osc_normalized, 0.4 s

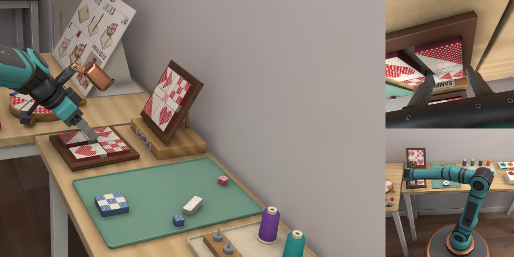R 274 523 39, 59 28 -76, -43 90 0, 63. Camera 366 -694 635, 13 90 -43, 99 -10 9

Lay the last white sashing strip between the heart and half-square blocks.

[0.186, -0.237, 0.170, -0.042, 0.061, 0.418, -0.15]
